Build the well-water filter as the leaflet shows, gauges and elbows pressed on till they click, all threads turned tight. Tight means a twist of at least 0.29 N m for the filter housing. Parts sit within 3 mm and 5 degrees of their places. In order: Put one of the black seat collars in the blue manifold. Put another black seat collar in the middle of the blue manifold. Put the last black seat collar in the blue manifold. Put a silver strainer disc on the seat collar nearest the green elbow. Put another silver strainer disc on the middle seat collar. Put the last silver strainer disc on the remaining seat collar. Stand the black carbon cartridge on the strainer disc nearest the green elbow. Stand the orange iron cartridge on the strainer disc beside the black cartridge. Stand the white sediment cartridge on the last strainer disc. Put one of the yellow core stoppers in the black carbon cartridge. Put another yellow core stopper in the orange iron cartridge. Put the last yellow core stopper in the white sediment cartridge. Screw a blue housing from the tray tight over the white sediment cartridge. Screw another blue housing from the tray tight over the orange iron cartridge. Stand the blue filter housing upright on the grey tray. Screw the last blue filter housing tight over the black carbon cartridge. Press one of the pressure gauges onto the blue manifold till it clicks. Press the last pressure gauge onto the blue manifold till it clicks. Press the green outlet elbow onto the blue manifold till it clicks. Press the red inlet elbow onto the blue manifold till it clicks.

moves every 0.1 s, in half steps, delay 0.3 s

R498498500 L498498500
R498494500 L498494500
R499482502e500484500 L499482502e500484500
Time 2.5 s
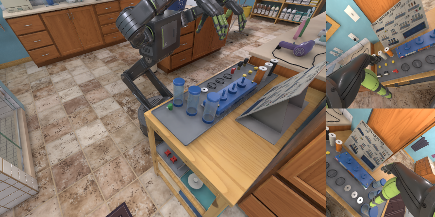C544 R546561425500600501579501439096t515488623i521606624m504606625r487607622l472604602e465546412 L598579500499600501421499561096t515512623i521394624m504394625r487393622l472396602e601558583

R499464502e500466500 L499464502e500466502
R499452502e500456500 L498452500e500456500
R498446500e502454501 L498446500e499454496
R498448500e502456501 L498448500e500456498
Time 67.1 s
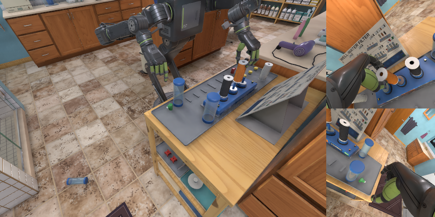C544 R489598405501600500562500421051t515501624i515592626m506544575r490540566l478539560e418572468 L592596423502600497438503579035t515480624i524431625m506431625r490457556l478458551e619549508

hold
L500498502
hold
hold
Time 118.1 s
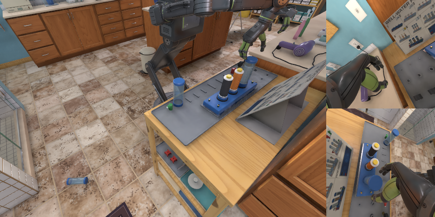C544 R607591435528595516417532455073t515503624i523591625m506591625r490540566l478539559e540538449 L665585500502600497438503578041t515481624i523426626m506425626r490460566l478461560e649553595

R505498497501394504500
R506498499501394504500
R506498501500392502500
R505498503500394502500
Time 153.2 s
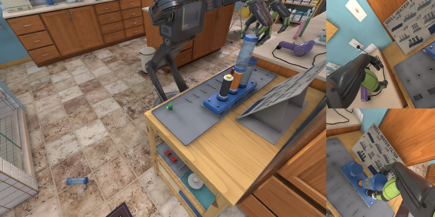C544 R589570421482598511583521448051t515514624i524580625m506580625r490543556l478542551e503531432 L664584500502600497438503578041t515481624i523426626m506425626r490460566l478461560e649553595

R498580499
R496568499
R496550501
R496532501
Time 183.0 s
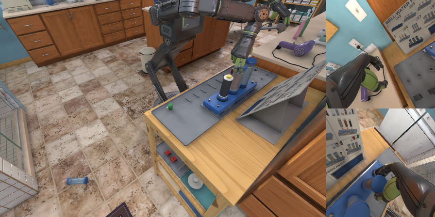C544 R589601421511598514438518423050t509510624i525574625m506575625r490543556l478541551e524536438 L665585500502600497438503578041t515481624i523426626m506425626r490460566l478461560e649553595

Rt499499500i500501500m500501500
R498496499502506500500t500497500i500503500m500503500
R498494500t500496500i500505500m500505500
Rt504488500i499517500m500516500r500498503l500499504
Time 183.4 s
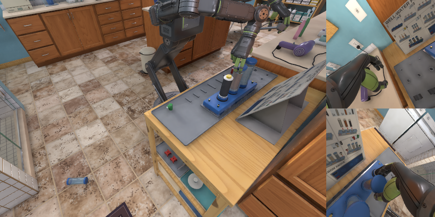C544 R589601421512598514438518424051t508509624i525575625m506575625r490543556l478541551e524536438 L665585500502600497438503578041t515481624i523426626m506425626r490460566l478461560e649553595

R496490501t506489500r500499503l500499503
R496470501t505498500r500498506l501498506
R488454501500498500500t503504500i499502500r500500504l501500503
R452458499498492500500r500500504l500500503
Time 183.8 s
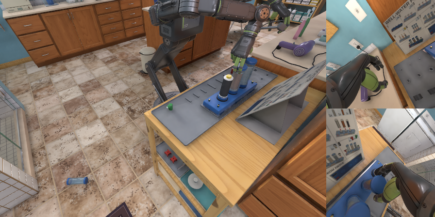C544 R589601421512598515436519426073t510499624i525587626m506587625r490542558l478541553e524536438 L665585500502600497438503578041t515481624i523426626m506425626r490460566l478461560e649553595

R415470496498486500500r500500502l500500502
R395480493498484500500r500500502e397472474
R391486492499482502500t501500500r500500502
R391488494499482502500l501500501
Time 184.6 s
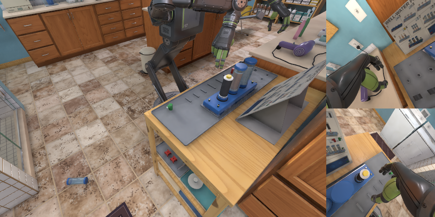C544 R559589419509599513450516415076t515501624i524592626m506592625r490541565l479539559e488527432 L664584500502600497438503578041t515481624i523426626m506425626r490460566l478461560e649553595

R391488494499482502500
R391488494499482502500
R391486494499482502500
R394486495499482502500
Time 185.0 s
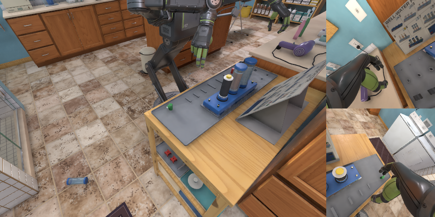C544 R535587418506599512463513408076t515501624i524592626m506592625r490540566l479540559e462532435 L664585500502600497438503578041t515481624i523426626m506425626r490460566l478461560e649553595

R394486495497482503500
R398488496497482503500
R404490497499484502500
R425490498499488502500
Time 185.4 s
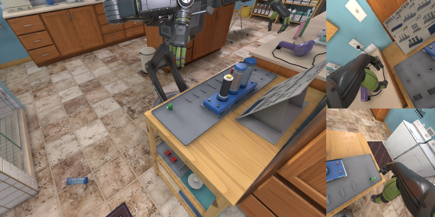C544 R511584416503599511476511404076t515501624i524592626m506592625r490540566l479540559e438546444 L664584500502600497438503578041t515481624i523426626m506425626r490460566l478461560e649553595

R450492498499492502500
R477496499
R494498501500498500500
hold
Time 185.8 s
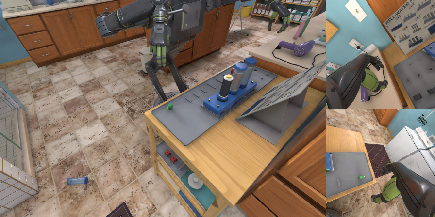C544 R492582415501600509486509401076t515501624i524592626m506592625r490540566l479540559e426560454 L664584500502600497438503578041t515481624i523426626m506425626r490460566l478461560e649553595

hold
hold
hold
hold
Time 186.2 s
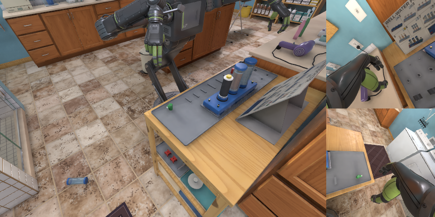C544 R490582415501600509488509401076t515501624i524592626m506592625r490540566l479540559e426561455 L664584500502600497438503578041t515481624i523426626m506425626r490460566l478461560e649553595

hold
hold
R504498501
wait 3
B500499500
B498495501
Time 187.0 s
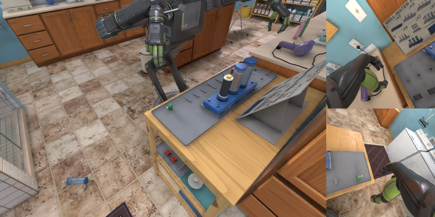C544 R491582415501600509488509401076t515501624i524592626m506592625r490540566l479540559e426561454 L664584499502600497438503578041t515481624i523426626m506425626r490460566l478461560e649553595

B494490503
B491484505
B489478506
B486472507
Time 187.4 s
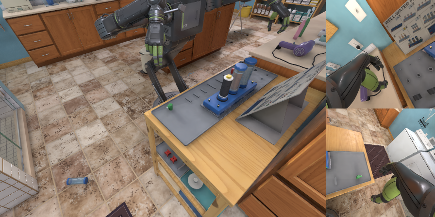C544 R490582414501600509488509401076t515501624i524592626m506592625r490540566l479540559e424561454 L663585500502600497438503578041t515481624i523426626m506425626r490460566l478461560e647553595

B483467509
B481462511
B478458512
B476454512
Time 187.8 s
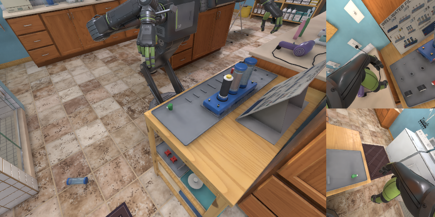C544 R479582411501600509490509401076t515501624i524592626m506592625r490540566l479540559e413561449 L650585500502600497436503577041t515481624i523426626m506425626r490460566l478461560e633553595

B475450513
B473446515
B471443516
B470441516
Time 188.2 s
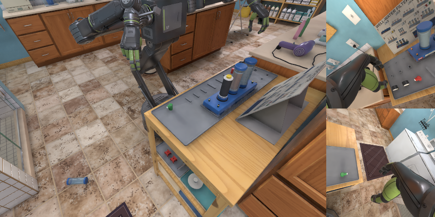C544 R462582405500600509494509401076t515501624i524592626m506592625r490540566l479540559e394561440 L630585501502600497433503574041t515481624i523426626m506425626r490460566l478461560e608553595

B470439516
B469438517
B468437517
B468436517
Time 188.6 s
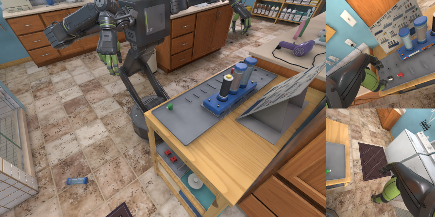C544 R438582394500600509500509400076t515501624i524592626m506592625r490540566l479540559e371561427 L599584499502600498429503570041t515481624i523426626m506425626r490460566l478461560e577553593

B468436517
B468437517
B469438517
B470440516
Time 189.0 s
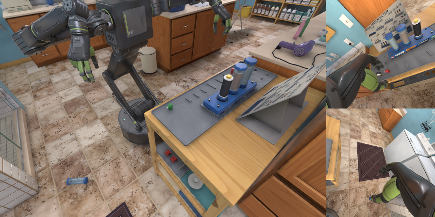C544 R417582385499600509504509400076t515501624i524592626m506592625r490540566l479540559e347561413 L574584497502600498426503567041t515481624i523426626m506425626r490460566l478461560e544553589

B471443516
B472445515
B474449514
B476453513
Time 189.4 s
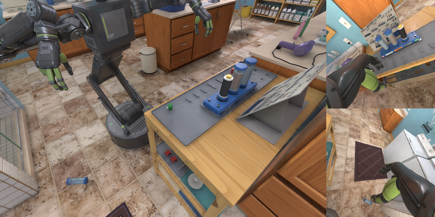C544 R394582372499600509510509401076t515501624i524592626m506592625r490540566l479540559e325561398 L544584493503600498422503563041t515481624i523426626m506425626r490460566l478461560e512553583

B478457512
B480461510
B483465509
B485470508
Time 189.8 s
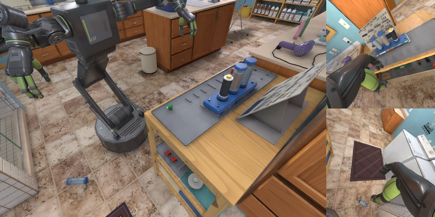C544 R380582363499600509514509401076t515501624i524592626m506592625r490540566l479540559e307561385 L526584489503600498420503560041t515481624i523426626m506425626r490460566l478461560e487553578

B488476507
B491482505
B494488503
B496493502
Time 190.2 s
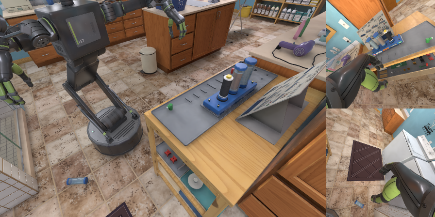C544 R369582356499600509516509402076t515501624i524592626m506592625r490540566l479540559e297561376 L511584486503600498418503558041t515481624i523426626m506425626r490460566l478461560e471553574

hold
hold
hold
hold
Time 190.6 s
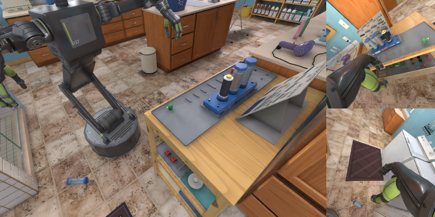C544 R367582355498600509517509402076t515501624i524592626m506592625r490540566l479540559e294560374 L509584486503600498418503557041t515481624i523426626m506425626r490460566l478461560e467553573

hold
hold
hold
R502500500
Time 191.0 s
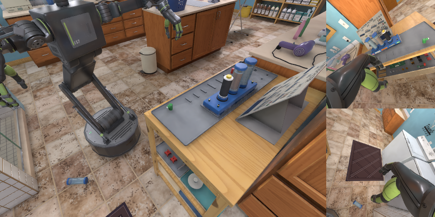C544 R367582355498600509517509402076t515501624i524592626m506592625r490540566l479540559e294561374 L509584486503600498418503557041t515481624i523426626m506425626r490460566l478461560e467553573

R505506497500500502500
R509512494503502503500
R512516491503502503500
R517524487503502503500
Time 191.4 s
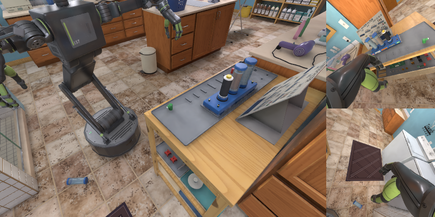C544 R368583354498600509517509402076t515501624i524592626m506592625r490540566l479540559e294560373 L509584486503600498418503557041t515481624i523426626m506425626r490460566l478461560e467553573

R521532486505502505500
R523540484506502507500
R525548484506502507500
R527558483506502507500
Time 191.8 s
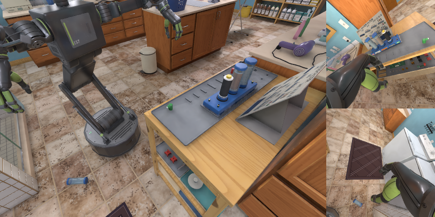C544 R372588351495599513515513402076t515501624i524592626m506592625r490540566l479540559e297557372 L509584486503600498418503557041t515481624i523426626m506425626r490460566l478461560e467553573

R529570483506502509500
R527580483507502511500e542498479
R525590486507502511500
R522602490507502511500
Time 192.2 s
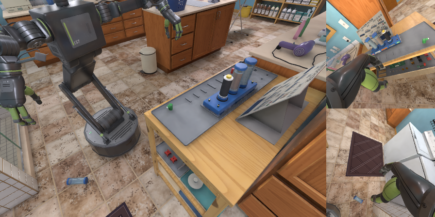C544 R378604347487597519512520403076t515501624i524592626m506592625r490540566l479540559e304554368 L509584486503600498418503557041t515481624i523426626m506425626r490460566l478461560e467553573

R517612496507502511500
R508622498505504511500e551526481
R495624497501506512500e548536484
R480626495497506511500e541540492
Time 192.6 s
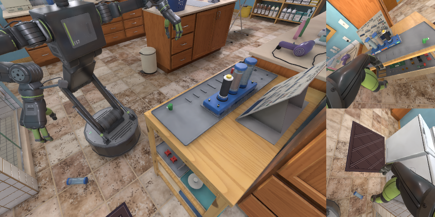C544 R383628345478594525508527404076t515501624i524592626m506592625r490540566l479540559e316555364 L509584486503600498418503557041t515481624i523426626m506425626r490460566l478461560e467553573

R468624494493508512500e536550495
R457624494488510511500e533554498
R448624498488508509500e525556502
R440620507488506509500e518560506
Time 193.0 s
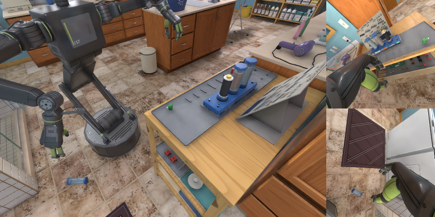C544 R377656344470592524499525403076t515501624i524592626m506592625r490540566l479540559e325564361 L509584486503600498418503557041t515481624i523426626m506425626r490460566l478461560e467552573

R434616514490504511500e513560509
R431612521492500510500e512562514
R427608528492498508500e506562517
R422602536494498508500e501562520
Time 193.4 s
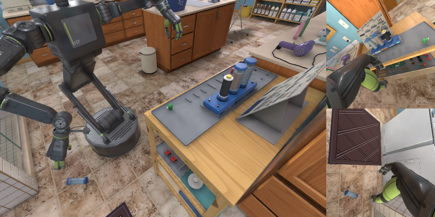C544 R363683345463591519494518402076t515501624i524592626m506592625r490540566l479540559e330577362 L509584486503600498418503557041t515481624i523426626m506425626r490460566l478461560e467553573

R420594542496496507500e496560524
R419586547497496505500e492556527
R419578549499494504500e490552527
R424568550501494506500e488548528
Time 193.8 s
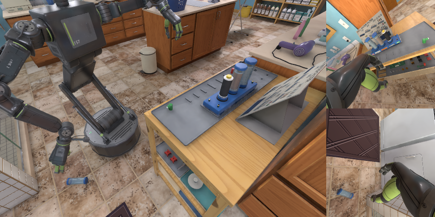C544 R345705353457589514495513401076t515501624i524592626m506592625r490540566l479540559e330591367 L509584486503600498418503557041t515481624i523426626m506425626r490460566l478461560e467553573

R428558549501496504500e486544528
R432550550501496504500e484538527
R435542547503496503500
R443534543503496503500
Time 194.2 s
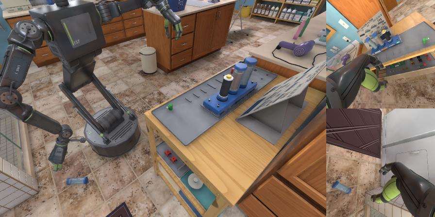C544 R330719363453587513498514401076t515501624i524592626m506592625r490540566l479540559e328602373 L509584486503600498418503557041t515481624i523426626m506425626r490460566l478461560e467552573

R449526537502496501500
R461522532504498501500
R469516524502498501500
R481508515
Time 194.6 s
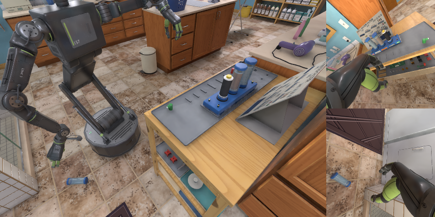C544 R316728373451586514501516401076t515501624i524592626m506592625r490540566l479540559e325608378 L509584486503600498418503557041t515481624i523426626m506425626r490460566l478461560e467553573

R490502509
R497500503
hold
hold
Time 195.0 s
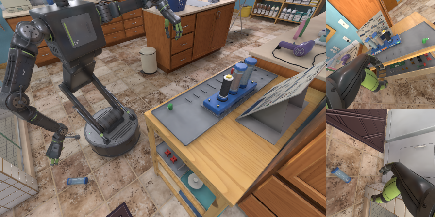C544 R312729376450585514501517401076t515501624i524592626m506592625r490540566l479540559e324611380 L509584486503600498418503557041t515481624i523426626m506425626r490460566l478461560e467553573

hold
R500502500 L498500500
R500506500e496508501 L498506500e500506500
R500514502e496514501 L500514502e500516500
R499520502e498522500 L500520502e500524500
R500526500e500528498 L500526500e500528500
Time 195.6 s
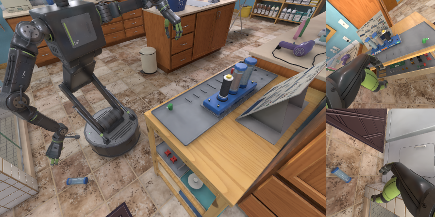C544 R312730376450585514501517401076t515501624i524592626m506592625r490540566l479540559e324612381 L509585486503600498418503557041t515481624i523426626m506425626r490460566l478461560e467553573

R500534500e500534498 L498532500e500534500
R500538500e500540500 L498538500e500542500
R498544500e501544504 L498544500e500544500
R500550500e504548507 L500550500e500542502
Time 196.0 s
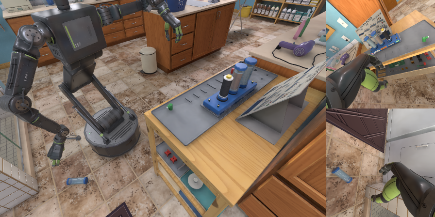C544 R312736376450585514501517401076t515501624i524592626m506592625r490540566l479540559e323618381 L509591486503600498418503557041t515481624i523426626m506425626r490460566l478461560e467560573

R500548500e503546505 L500546500e499542502
R500540500e500540500 L500538500e500540500
R500536500e499536496 L500536500e500540500
R500540498e500540498 L500540500e500542500
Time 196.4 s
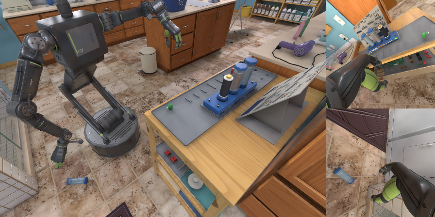C544 R312748376450585514501517401076t515501624i524592626m506592625r490540566l479540559e324628382 L509602486503600498418503557041t515481624i523426626m506425626r490460566l478461560e467569573

R500540500e500542500 L500542500e500544500
R500540500e500540500 L500540500e500542500
R500540500e500542500 L500540500e500540500
R500540500e500540498 L500538500e500540500
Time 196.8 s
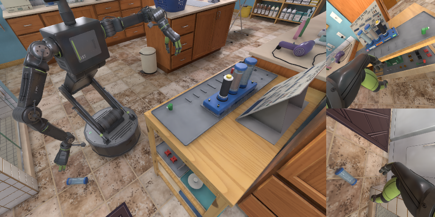C544 R312757376450585514501517401076t515501624i524592626m506592625r490540566l479540559e324638382 L509611486503600498418503557041t515481624i523426626m506425626r490460566l478461560e467579573

R500540500e500540498 L500540500e500542500
R500542500e500542500 L500544500e500544500
R500544500e500544502 L500544500e500544500
R500540500e500542500 L500540500e500542500
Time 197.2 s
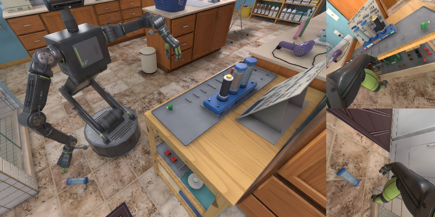C544 R312766376450585514501517401076t515501624i524592626m506592625r490540566l479540559e324647381 L509621486503600498418503557041t515481624i523426626m506425626r490460566l478461560e467588573

R500536500e498538499 L500538500e500540500
R500540500e500540500 L500540500e500540500
R500540500e500542500 L500540500e500542500
R500542500e500542500 L500540500e500542500
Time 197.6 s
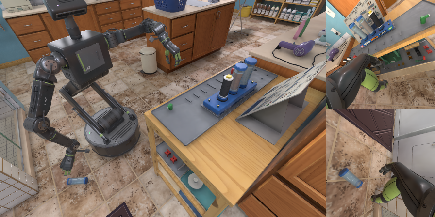C544 R312774376450585514501517401076t515501624i524592626m506592625r490540566l479540559e324656381 L509629486503600498418503557041t515481624i523426626m506425626r490460566l478461560e467597573

R500540500e500540498 L500540500e500542500
R500540500e500542500 L500540500e500544500
R500538498e500540500 L500538500e500542500
R500540500e500540500 L500540500e500538500
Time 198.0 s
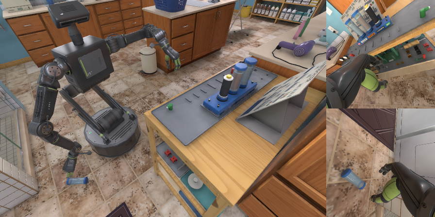C544 R312784376450585514501517401076t515501624i524592626m506592625r490540566l479540559e324666382 L509638486503600498418503557041t515481624i523426626m506425626r490460566l478461560e467607573

R502542501e500542500 L500542500e500540500
R502542500e500542500 L500542500e500544500
R500540500e500540500 L500540500e500542500
R500538500e500538498 L500538500e500540500
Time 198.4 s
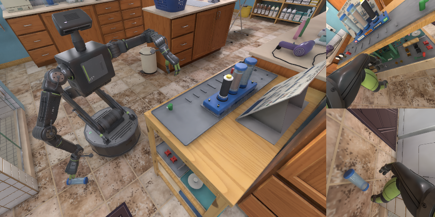C544 R312793376450585514501517401076t515501624i524592626m506592625r490540566l479540559e324675382 L509648486503600498418503557041t515481624i523426626m506425626r490460566l478461560e467616573

R500540500e500540498 L502540500e500542500
R500542500e500544500 L502544500e500544500
R500542500e498542500 L500542500e500542500
R500542500e500542500 L500542500e500542500
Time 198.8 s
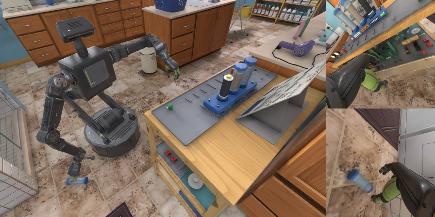C544 R312803376450585514501517401076t515501624i524592626m506592625r490540566l479540559e324684381 L509658486503600498418503557041t515481624i523426626m506425626r490460566l478461560e467625573

R500542500e500542500 L500542500e500544500
R500540500e500540500 L500542500e500542500
R500536500e498536499 L500536500e500538500
R500530500e497532495 L501530498e501536498
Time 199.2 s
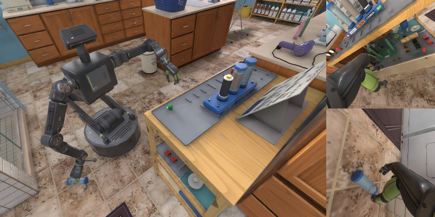C544 R312812376450585514501517401076t515501624i524592626m506592625r490540566l479540559e324694382 L509666486503600498418503557041t515481624i523426626m506425626r490460566l478461560e467635573

R500524500e496526493 L501524498e501532498
R500516500e497518497 L500516500e500522500
R500510500e500510500 L500510500e500512500
Re500504500
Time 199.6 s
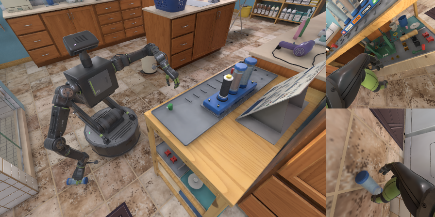C544 R312820376450586514501517401076t515501624i524592626m506592625r490540566l479540559e323701381 L509675486503600498418503557041t515481624i523426626m506425626r490460566l478461560e467643573

hold
hold
R500502500
R496518501502498501500
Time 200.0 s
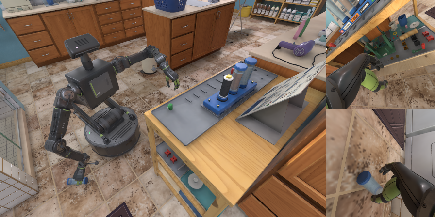C544 R312821376450586514501517401076t515501624i524592626m506592625r490540566l479540559e323702380 L509676486503600498418503557041t515481624i523426626m506425626r490460566l478461560e467644573

R490534502502496501500
R491540504500496500500
R492538502500496500500
R498536500
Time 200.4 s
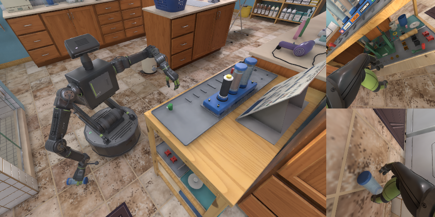C544 R311825376449585514502518402076t515501624i524592626m506592625r490540566l479540559e324705383 L509676486503600498418503557041t515481624i523426626m506425626r490460566l478461560e467644573

R500532500
R502530500
R500526500
R500514500
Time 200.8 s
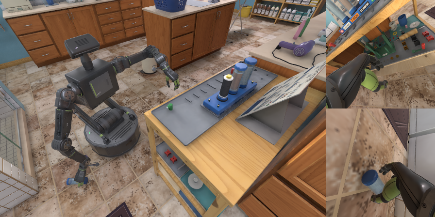C544 R310832377449585514504518402076t515501624i524592626m506592625r490540566l479540559e327712390 L509676486503600498418503557041t515481624i523426626m506425626r490460566l478461560e467644573

R500504500
hold
hold
hold
